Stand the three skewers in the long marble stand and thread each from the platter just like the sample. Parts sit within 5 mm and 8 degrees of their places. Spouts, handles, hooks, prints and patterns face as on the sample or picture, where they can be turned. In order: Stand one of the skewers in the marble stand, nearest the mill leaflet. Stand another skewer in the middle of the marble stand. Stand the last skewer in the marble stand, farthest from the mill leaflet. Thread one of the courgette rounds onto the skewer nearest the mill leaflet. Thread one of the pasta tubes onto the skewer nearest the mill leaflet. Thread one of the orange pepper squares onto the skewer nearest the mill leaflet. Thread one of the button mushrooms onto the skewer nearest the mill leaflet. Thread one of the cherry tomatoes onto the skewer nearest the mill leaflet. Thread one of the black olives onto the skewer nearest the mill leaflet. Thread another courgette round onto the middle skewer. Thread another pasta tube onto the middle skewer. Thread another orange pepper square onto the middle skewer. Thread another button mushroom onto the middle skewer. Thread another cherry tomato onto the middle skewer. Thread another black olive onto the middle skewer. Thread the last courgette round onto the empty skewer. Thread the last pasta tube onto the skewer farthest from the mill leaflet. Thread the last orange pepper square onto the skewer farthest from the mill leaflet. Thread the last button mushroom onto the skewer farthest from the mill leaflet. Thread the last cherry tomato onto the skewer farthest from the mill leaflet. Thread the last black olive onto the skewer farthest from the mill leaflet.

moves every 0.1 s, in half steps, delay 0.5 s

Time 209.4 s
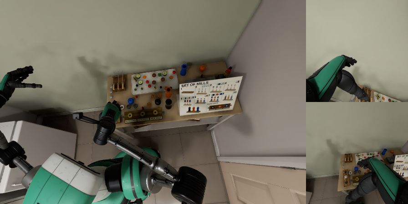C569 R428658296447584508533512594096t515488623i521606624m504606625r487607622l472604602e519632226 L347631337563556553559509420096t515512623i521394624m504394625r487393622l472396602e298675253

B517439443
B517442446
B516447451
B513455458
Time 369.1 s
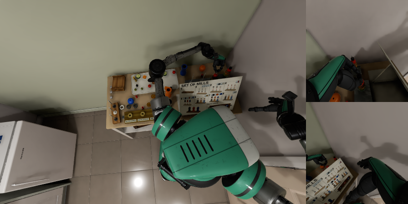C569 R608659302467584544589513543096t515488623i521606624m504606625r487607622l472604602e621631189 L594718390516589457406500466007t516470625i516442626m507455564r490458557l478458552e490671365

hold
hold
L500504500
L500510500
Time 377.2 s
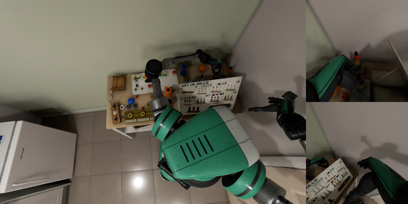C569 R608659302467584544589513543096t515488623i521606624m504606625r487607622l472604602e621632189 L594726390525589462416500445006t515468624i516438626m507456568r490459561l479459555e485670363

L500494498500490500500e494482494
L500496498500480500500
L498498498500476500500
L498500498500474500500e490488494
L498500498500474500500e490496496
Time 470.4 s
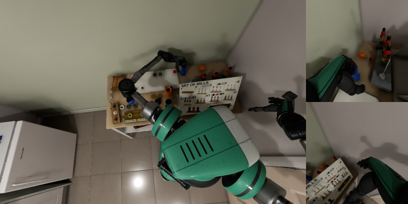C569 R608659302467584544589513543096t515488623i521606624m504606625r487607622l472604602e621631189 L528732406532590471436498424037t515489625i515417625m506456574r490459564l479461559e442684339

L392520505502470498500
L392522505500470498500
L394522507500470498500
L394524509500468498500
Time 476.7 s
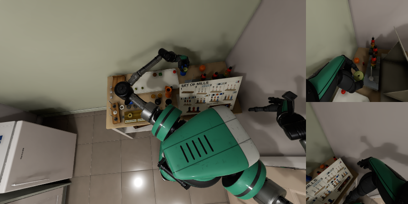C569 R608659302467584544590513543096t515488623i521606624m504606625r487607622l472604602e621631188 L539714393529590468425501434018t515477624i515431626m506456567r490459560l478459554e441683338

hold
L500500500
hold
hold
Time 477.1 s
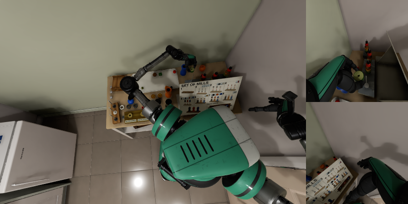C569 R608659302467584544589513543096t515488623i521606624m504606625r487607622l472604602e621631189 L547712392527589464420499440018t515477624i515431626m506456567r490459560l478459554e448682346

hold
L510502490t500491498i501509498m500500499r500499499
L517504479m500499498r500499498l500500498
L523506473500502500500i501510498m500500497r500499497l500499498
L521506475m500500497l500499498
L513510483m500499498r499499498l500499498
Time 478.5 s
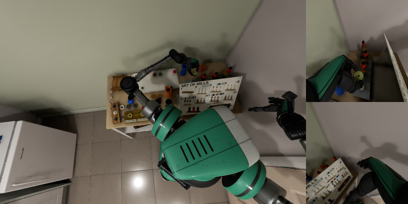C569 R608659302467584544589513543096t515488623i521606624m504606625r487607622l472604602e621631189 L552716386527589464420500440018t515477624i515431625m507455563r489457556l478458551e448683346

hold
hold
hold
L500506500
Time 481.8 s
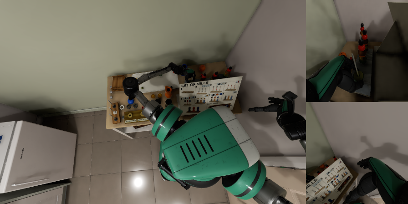C569 R608659302467584544589513543096t515488623i521606624m504606625r487607622l472604602e621631189 L552747386527589464420500440018t515477625i515432625m507455563r489457556l478458551e449687347

L500502500t500495499i501505499
L500500500t499500500i500501500
L502500500t500501500i500499500
L500498502t500501500i500498500
L492494510t500502500i500498500
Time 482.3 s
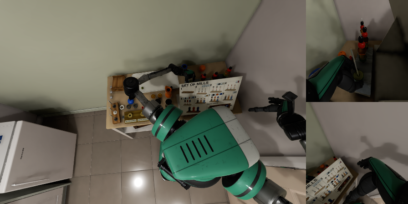C569 R608659302467584544589513543096t515488623i521606624m504606625r487607622l472604602e621631188 L552750386527589464420500440018t515477625i515432625m507455563r489457556l478458551e450688347

L481488521t500503500i500497500
L459476530502498500500t500505500i500494500m500501504r500502503l501502502
L437468533504494500500t500503500i500495500m500501506r501503504l500501503
L417468516508488502500m500500506r501503504l501502506
L400472497510484504500m500500506r500501505l500500504
L391482491508480504500m500500506r500500504l500500502
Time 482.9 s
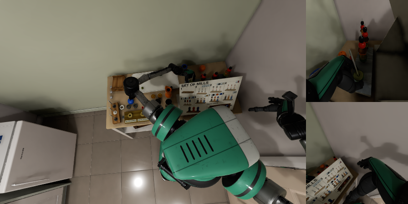C569 R608659302467584544589513543096t515488623i521606624m504606625r487607622l472604602e621631189 L551749387527589464420499440022t515479625i515429626m507455563r489457556l478458551e450688347

L390490497504480504500r500499503l500500502
L390498507500480504500r500500502e463484430
L390506513498480504500r500500502e471492437
L391512517498478502500l501500501
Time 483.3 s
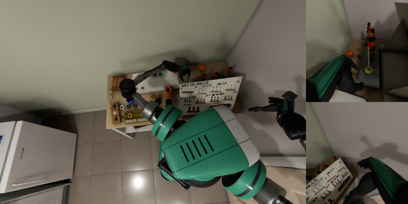C569 R608659302467584543589513543096t515488623i521606624m504606625r487607622l472604602e621631189 L536743393528591469424502435028t515483625i515424626m507456569r490460561l478460556e440683336

L393514519496478502500
L393518521496478502500
L393520523496480502500l500501501
L393520523494480500500
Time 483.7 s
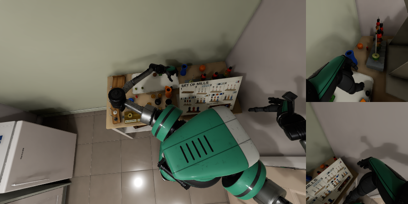C569 R608659302467584544589513543096t515488623i521606624m504606625r487607622l472604602e621631189 L515741392530592476433502426028t515483625i515424626m507456574r490460564l478460558e432679324

L393520523496480500500
L393520521496482500500
L391520521498482498500
L391518519498482496500
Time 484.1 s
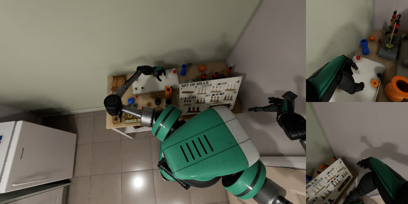C569 R608658302467584544589513543096t515488623i521606624m504606625r487607622l472604602e621631189 L492744396532592479446500416028t515483625i515424626m507456574r490460566l479460559e428678314

L393516515500484496500
L396514513502486494500
L404514510502486494500
L436520505502492496500
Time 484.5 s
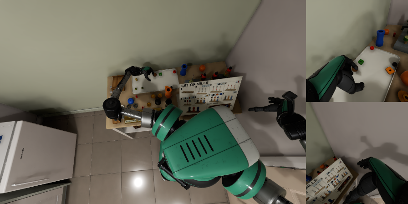C569 R608659302467584544589513543096t515488623i521606624m504606625r487607622l472604602e621631189 L469748401535592481459497409028t515483625i515424626m507456574r490460566l479461560e427679310

L470526501
L492518500500498500500
hold
hold
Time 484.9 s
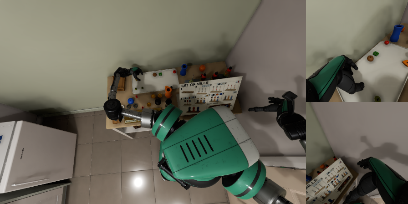C569 R608659302467584544589513543096t515488623i521606624m504606625r487607622l472604602e621631189 L447752404541590485470498405028t515483625i515424626m507456574r490460566l479461560e427684310

hold
hold
hold
hold
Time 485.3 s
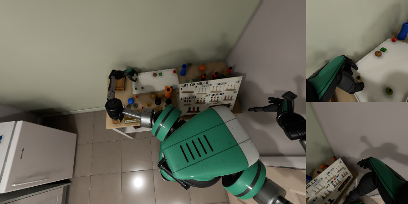C569 R608659302467584544589513543096t515488623i521606624m504606625r487607622l472604602e621631189 L438756405544589488474500404028t515483625i515424626m507456574r490460566l479461560e428687312

L500514500t500494500i500506500
L498528500
L498530500i500506500
L500522500502500502500t500495500i500506500
L500512500t500495500i500506500
L500504500500500500500t500495500i500506500
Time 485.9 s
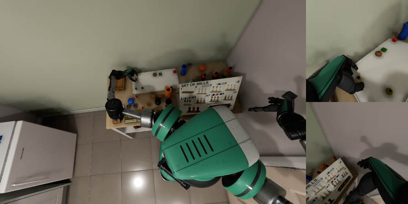C569 R608659302467584544589513543096t515488623i521606624m504606625r487607622l472604602e621631189 L438756405544589488474499403028t515483625i515424626m507456574r490460566l479461560e428687312

Lt500494500i500506500
Lt500495500i501506500
Lt500495500i501506500
Lt500494500i501506500
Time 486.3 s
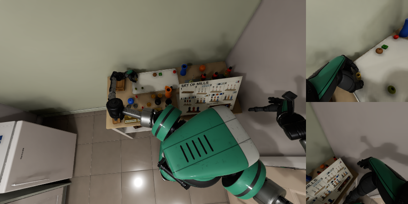C569 R608659302467584544589513543096t515488623i521606624m504606625r487607622l472604602e621631189 L437762405543589488474500403018t515477625i515431626m507456574r490460566l479461560e428689313

Lt500497499i500504499
L502496500t500495498i500505498m500500498r500499498l500499498
L500484500m500500497r500500497l501500497
L504468500500502500500m500500497l501500497
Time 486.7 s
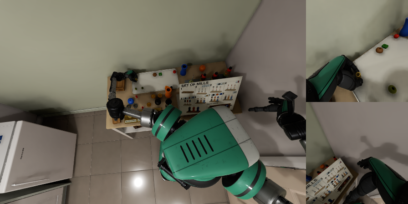C569 R608659302467584544589513543096t515488623i521606624m504606625r487607622l472604602e621631189 L437762405543589488474500403007t515470625i516439626m507456574r490460566l479461560e428689314

L526452499500508496500m500500497r500500497l500500498
L554442496498516494500
L580446494498524490500
L598454494497528488500m500500498r500499499l500499499
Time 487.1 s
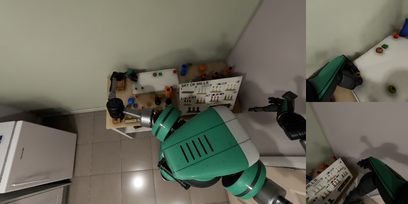C569 R608659302467584544589513543096t515488623i521606624m504606625r487607622l472604602e621631189 L438762405543589488474500403006t515469625i516441626m507456574r490460565l479461559e428689313

L606458493497530488500
L606458489500528490500
L604456487502526492500
L603452485502526492500
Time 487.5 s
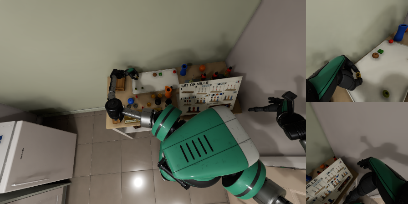C569 R608659302467584544589513543096t515488623i521606624m504606625r487607622l472604602e621631189 L443753404544588485469500405005t515469624i516441626m507456570r490460562l479461556e428686312

L603452485504524494500
L603452485504522496500
L603452483504520496500
L603452483504518498500
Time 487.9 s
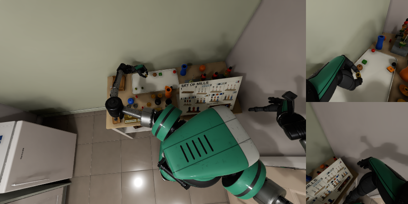C569 R608659302467584544589513543096t515488623i521606624m504606625r487607622l472604602e621631189 L465743403547585475450502414005t515469624i516441626m507456568r490459561l478460555e428685314

L603454483504516500500
L603456481504514502500
L605458481504512504500
L607460481504512506500
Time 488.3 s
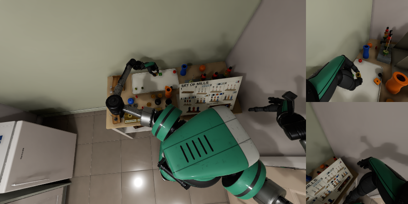C569 R608659302467584544589513543096t515488623i521606624m504606625r487607622l472604602e621631189 L487733399545584468435506424005t515469624i516441626m507456568r490459561l478460555e430684318

L609462481502510508500
L609466481502506508500
L607472483500504510500
L599478485500504510500
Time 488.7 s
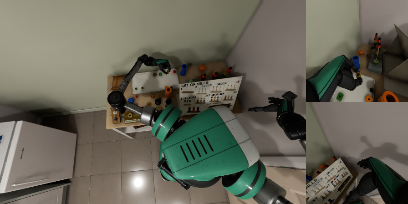C569 R608659302467584544589513543096t515488623i521606624m504606625r487607622l472604602e621631189 L509724396541585466426508433005t515469624i516441626m507456568r490459561l478460555e432683324

L576484489500502508500
L548488494500500506500
L520494497
L506498498
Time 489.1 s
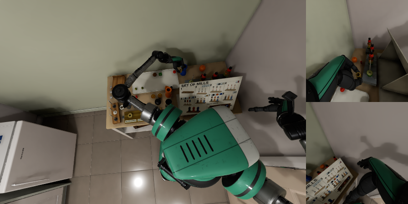C569 R608659302467584544590513543096t515488623i521606624m504606625r487607622l472604602e621631189 L532716392533588465421505439005t515469624i516441626m507456568r490459561l478460555e439683335

hold
hold
hold
hold
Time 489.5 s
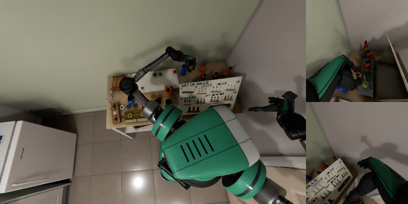C569 R608659302467584544589513543096t515488623i521606624m504606625r487607622l472604602e621631189 L549712390526590464420499440005t515469624i516441626m507456568r490459561l478460555e448683346

hold
hold
L506502494t501494498i501506498m500500499r499500499l501500499
L511504487498500498500m500500498r499499498
L515506483t501493498i501507498l500500498
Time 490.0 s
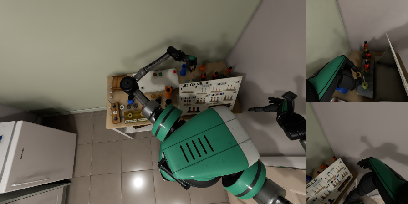C569 R608659302467584544589513543096t515488623i521606624m504606625r487607622l472604602e621631189 L549712390526590464420499440005t515469624i516441626m507456568r490459561l478460555e448683346

L513508485
L510510490m500500499
L504514496
L500520500
L498524500
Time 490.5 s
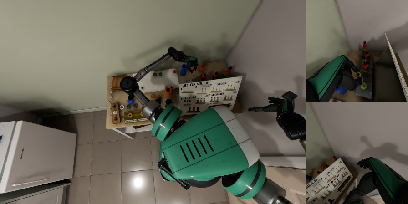C569 R608659302467584544589513543096t515488623i521606624m504606625r487607622l472604602e621631189 L551713388527589463420500440005t515468624i516441625m507456567r490458559l479460554e448683346

L500528500
L500536500
L500558500
L498580500
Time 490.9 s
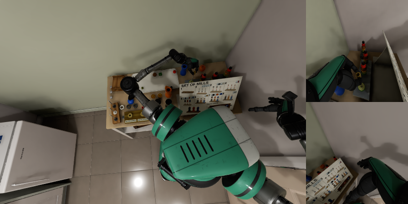C569 R608659302467584544589513543096t515488623i521606624m504606625r487607622l472604602e621631189 L552716386527589463420500440005t515468624i516441625m507456566r490458559l478460553e448684346

L498592500
L500588500
L500570498e504502508
L500544498
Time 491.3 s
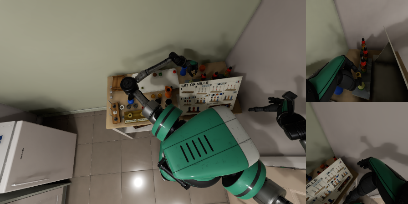C569 R608659302467584544589513543096t515488623i521606624m504606625r487607622l472604602e621631189 L552723386527589463420500440005t515468624i516441625m507456566r490458559l478460553e448684346

L500518500
hold
hold
hold
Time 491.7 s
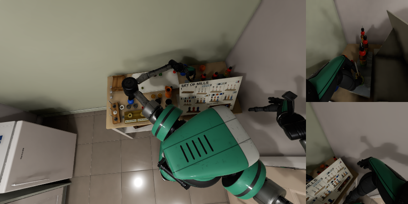C569 R608659302467584544589513543096t515488623i521606624m504606625r487607622l472604602e621631189 L552742386527589463420499440005t515468624i516441625m507456566r490458559l478460553e448687346

L500500500t500495499i501505498
Lt500498500i500502500
L500500498t500501500i500499500
L498498500t500501500i500499500
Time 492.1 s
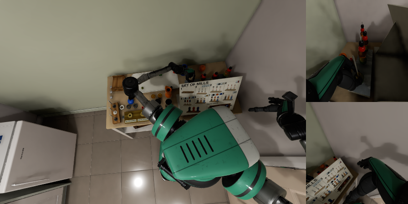C569 R608659302467584544589513543096t515488623i521606624m504606625r487607622l472604602e621631189 L552745386527589464420500440005t516468624i516441625m507456566r490458559l478460553e449686347

L492492508t500502500i500498500
L483486519500502498500t500502500i499497500
L463482528504508498500t500505500i499493500m500500501r500500501l500500501
L443482529508518500500t500511500i500488500m500501505r500502503l500500502
L435488517512526501500t500511500i500487500r500501505
L438496503514532501500t500507500m499500505r500501505
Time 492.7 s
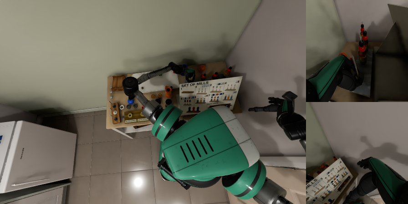C569 R608659302467584544589513543096t515488623i521606624m504606625r487607622l472604602e621631189 L552745386527589463420499440007t516470624i516440626m507456566r490458559l478460553e449686347

L442504495514534501500m499500504r500500504l501500502
L446508492514534501500i500499500
L450512490514536503500m500500502
L449514488514536503500l500500502
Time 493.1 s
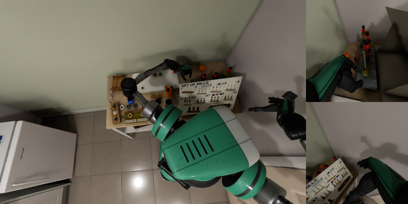C569 R608659302467584544589513543096t515488623i521606624m504606625r487607622l472604602e621631189 L541742392523591465414503450022t515480624i515428626m507457570r490459562l478460555e446685344

L451516488514534503500
L453518486514534503500
L455518484512534503500
L455520484512534503500l501501501
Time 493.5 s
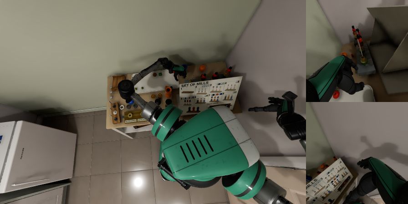C569 R608659302467584544589513543096t515488623i521606624m504606625r487607622l472604602e621631189 L530743391515594470405506470027t515482624i515424626m506457573r490459565l478460557e443685341

L455520486512536503500
L453520486512536501500
L453522486512534501500
L457524488512532501500
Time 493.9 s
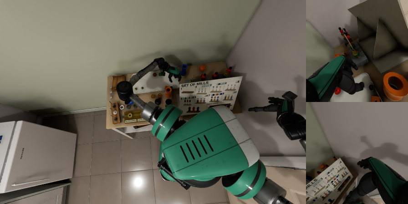C569 R608659302467584544589513543096t515488623i521606624m504606625r487607622l472604602e621631189 L519747388506597477400505496027t515483624i515424626m506456574r490459566l478460558e441684339

L470526491508522502500
L484528495504512502500
L494518498
hold
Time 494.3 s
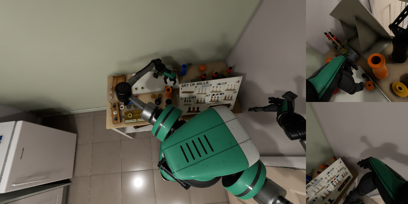C569 R608659302467584544589513543096t515488623i521606624m504606625r487607622l472604602e621631189 L509751385500599486402503522027t515483624i515424626m506456574r490460566l479461559e440684337

L500500500
hold
hold
hold
